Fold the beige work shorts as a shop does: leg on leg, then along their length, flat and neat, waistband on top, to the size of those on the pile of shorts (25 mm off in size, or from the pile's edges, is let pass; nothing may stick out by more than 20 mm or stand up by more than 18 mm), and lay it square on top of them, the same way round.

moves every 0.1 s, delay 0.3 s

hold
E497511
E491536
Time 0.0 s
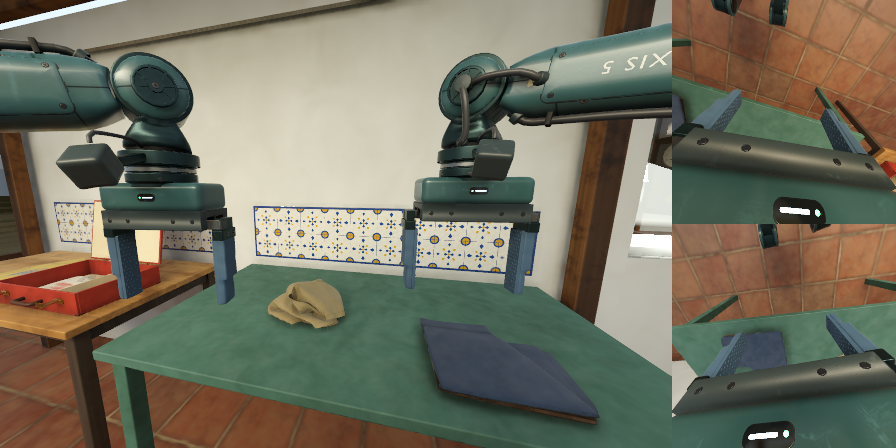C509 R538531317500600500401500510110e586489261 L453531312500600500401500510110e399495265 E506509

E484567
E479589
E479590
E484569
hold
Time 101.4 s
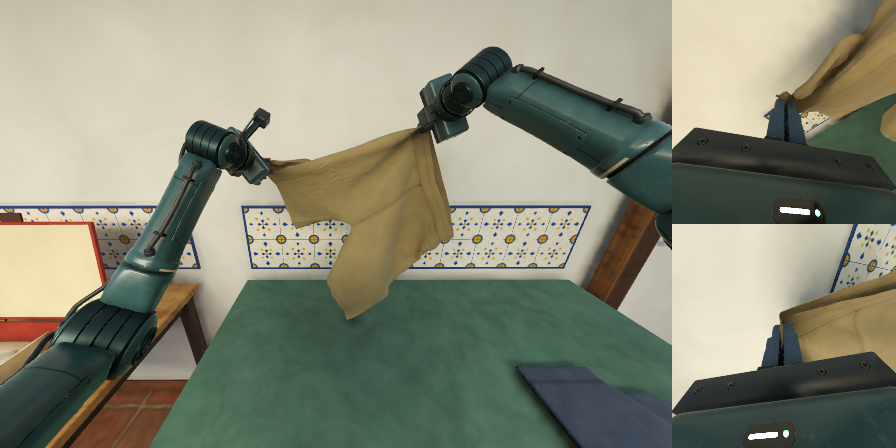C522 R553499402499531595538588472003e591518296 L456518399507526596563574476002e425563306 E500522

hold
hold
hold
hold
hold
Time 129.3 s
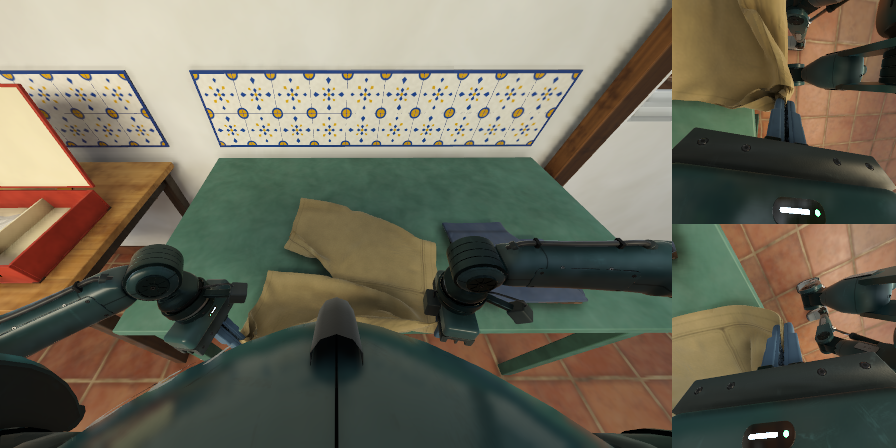C548 R553623285510599488482490402003e620554278 L453623281528594482478488403002e375574249 E500548

hold
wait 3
L500500500499500500536
hold
hold
hold
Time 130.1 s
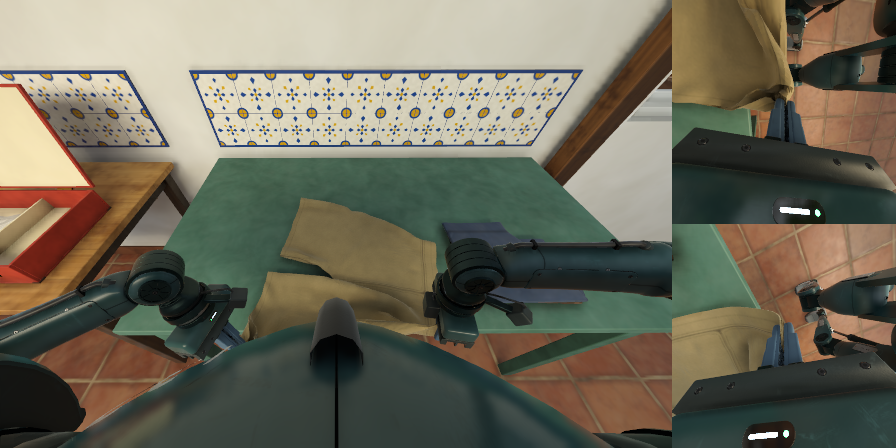C548 R553623285510599486482488402003e620554279 L453624281529594481478487403006e375574249 E500548

hold
hold
hold
hold
hold
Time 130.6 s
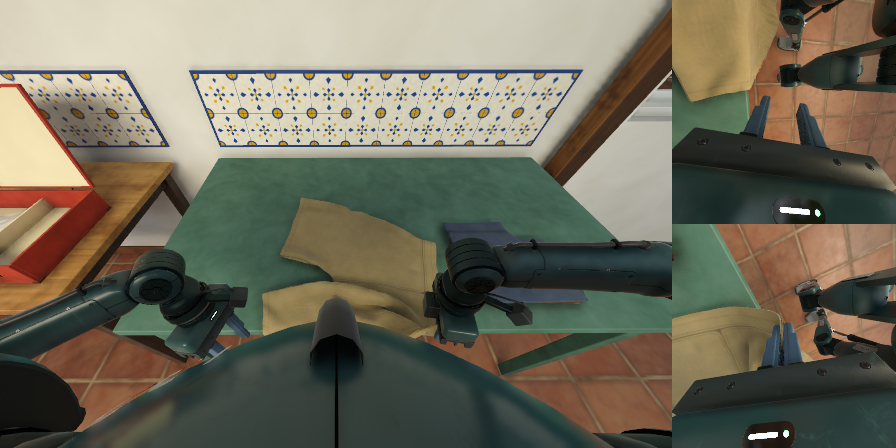C548 R553623285510599486482488402003e620554279 L453624281529594480478486403038e375574249 E500548

hold
hold
hold
L498496502
L495491504
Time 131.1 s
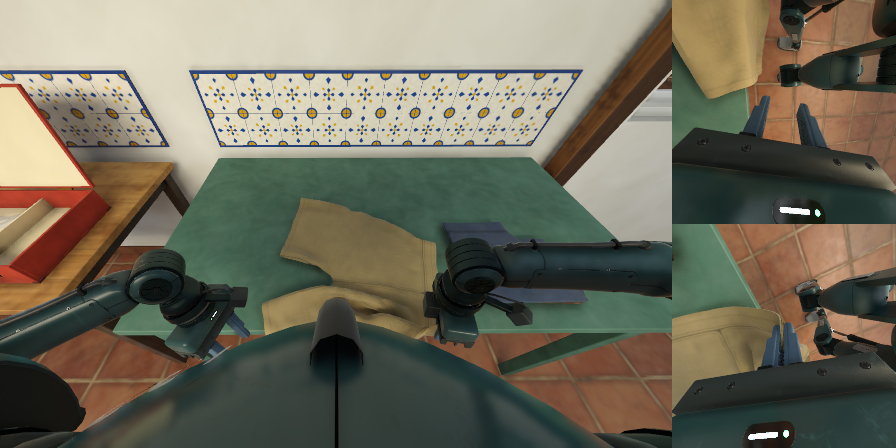C548 R553623285510599486482488402003e620554279 L453624281529594480478486403038e375574249 E500548

L492484506
L490480508
L489481512
L490484516
L490487519
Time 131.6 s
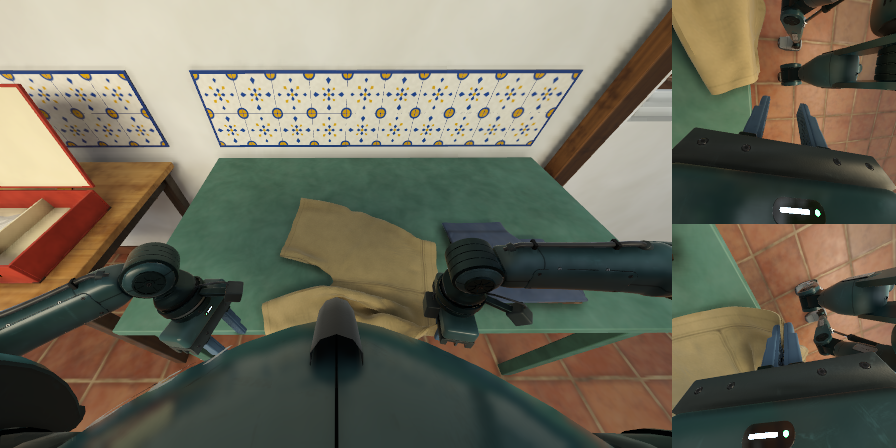C548 R553623285510599486482488402003e620554279 L451619283529594480478486403038e374570250 E500548

L491490522
L491492524
L492493524
L494495518
L496497511
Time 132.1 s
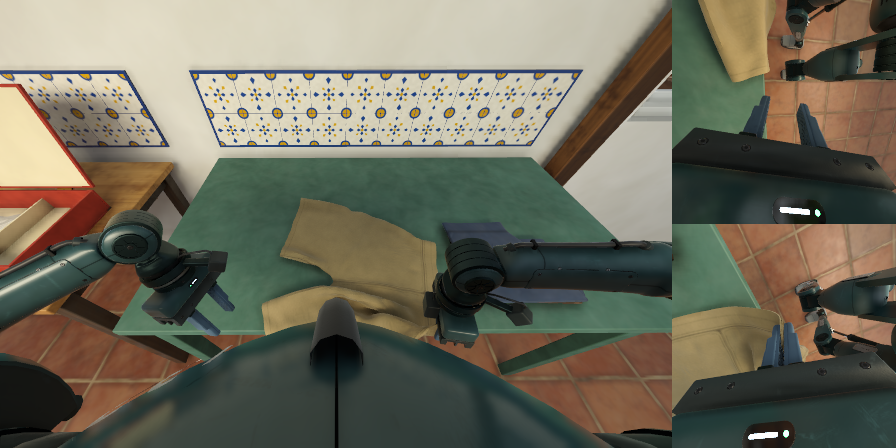C548 R553623285510599487482488402003e620554279 L445611293529594480478486403038e374569254 E500548

L498498505
L499499502
hold
hold
hold
